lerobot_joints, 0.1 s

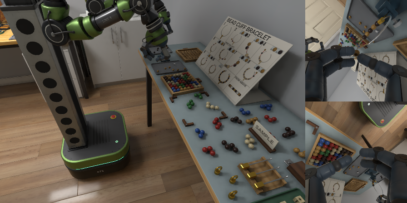R joints 21 -15 129 -4 -83 -152, 384 -306 962, 0 26 -96, -71 68 19, 13, tips 0 -16 129, 12 14 130, -12 14 130. L joints -8 8 95 23 -73 -127, 539 4 959, -13 -79 -60, 81 27 -52, 3, tips 0 11 129, 12 -11 131, -12 -8 130. Torso joints 716. Base. Camera 190 -990 1308, 20 75 -63, 97 -26 0
{"right_j1.pos": 20.7, "right_j2.pos": -14.7, "right_j3.pos": 128.8, "right_j4.pos": -3.6, "right_j5.pos": -83.4, "right_j6.pos": -152.3, "right_grip.pos": 10, "right_thumb_x.pos": 0.0, "right_thumb_y.pos": -15.5, "right_thumb_z.pos": 129.2, "right_index_x.pos": 11.5, "right_index_y.pos": 14.2, "right_index_z.pos": 130.4, "right_middle_x.pos": -11.5, "right_middle_y.pos": 14.2, "right_middle_z.pos": 130.4, "left_j1.pos": -7.9, "left_j2.pos": 8.3, "left_j3.pos": 94.5, "left_j4.pos": 22.7, "left_j5.pos": -73.2, "left_j6.pos": -127.3, "left_grip.pos": 3, "left_thumb_x.pos": 0.0, "left_thumb_y.pos": 10.7, "left_thumb_z.pos": 129.0, "left_index_x.pos": 11.5, "left_index_y.pos": -10.8, "left_index_z.pos": 130.9, "left_middle_x.pos": -11.5, "left_middle_y.pos": -8.4, "left_middle_z.pos": 129.9, "t1.pos": 716.1, "forward.pos": 0.0, "left.pos": 0.0, "turn_left.pos": 0.0}

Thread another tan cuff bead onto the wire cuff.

{"right_j1.pos": 20.7, "right_j2.pos": -14.7, "right_j3.pos": 128.8, "right_j4.pos": -3.6, "right_j5.pos": -83.4, "right_j6.pos": -152.3, "right_grip.pos": 10, "right_thumb_x.pos": 0.0, "right_thumb_y.pos": -15.8, "right_thumb_z.pos": 129.3, "right_index_x.pos": 11.5, "right_index_y.pos": 14.4, "right_index_z.pos": 130.2, "right_middle_x.pos": -11.5, "right_middle_y.pos": 14.4, "right_middle_z.pos": 130.2, "left_j1.pos": -8.6, "left_j2.pos": 8.4, "left_j3.pos": 93.8, "left_j4.pos": 22.4, "left_j5.pos": -72.4, "left_j6.pos": -127.0, "left_grip.pos": 2, "left_thumb_x.pos": 0.0, "left_thumb_y.pos": 10.1, "left_thumb_z.pos": 128.6, "left_index_x.pos": 11.5, "left_index_y.pos": -10.2, "left_index_z.pos": 130.2, "left_middle_x.pos": -11.5, "left_middle_y.pos": -8.8, "left_middle_z.pos": 129.8, "t1.pos": 716.1, "forward.pos": 0.1, "left.pos": 0.0, "turn_left.pos": 0.0}
